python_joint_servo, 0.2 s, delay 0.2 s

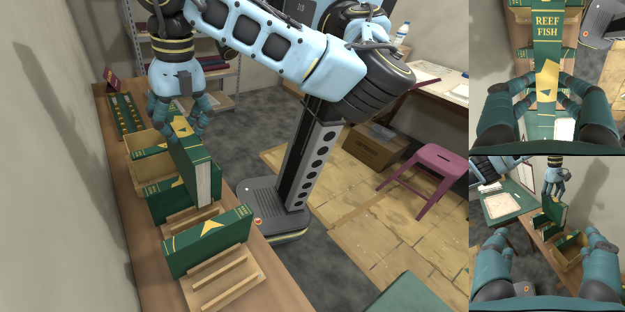R joints 41 18 -30 139 62 -84 98, 363 55 422, 27 86 -43, 95 -30 1, 112, tips 19 -66 131, 19 66 131, -19 66 131, -19 -66 131. L joints 78 62 -59 87 84 -110 40, 502 377 314, 1 -2 -100, -96 -28 -1, 26, tips 19 21 130, 19 -21 131, -19 -22 131, -19 21 131. Torso joints 780. Base. Camera 498 721 556, -21 -71 -68, -97 23 6
right.servo_j([0.724, 0.307, -0.522, 2.421, 1.090, -1.458, 1.704])
right.gripper.move(0.112)
right.move_thumb(0.019, -0.066, 0.131)
right.move_index(0.019, 0.066, 0.131)
right.move_middle(-0.019, 0.066, 0.131)
right.move_ring(-0.019, -0.066, 0.131)
left.servo_j([1.368, 1.075, -1.023, 1.527, 1.465, -1.912, 0.691])
left.gripper.move(0.026)
left.move_thumb(0.019, 0.021, 0.130)
left.move_index(0.019, -0.021, 0.131)
left.move_middle(-0.019, -0.022, 0.131)
left.move_ring(-0.019, 0.021, 0.131)
torso.move(0.780)
base.move(0.000, 0.000, 0.000)

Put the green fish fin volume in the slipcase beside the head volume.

right.servo_j([0.722, 0.308, -0.522, 2.424, 1.090, -1.458, 1.705])
left.servo_j([1.400, 0.879, -1.070, 1.547, 1.431, -1.885, 1.628])
left.gripper.move(0.012)
left.move_thumb(0.019, -0.002, 0.121)
left.move_index(0.019, 0.012, 0.114)
left.move_middle(-0.019, 0.012, 0.113)
left.move_ring(-0.019, -0.012, 0.114)
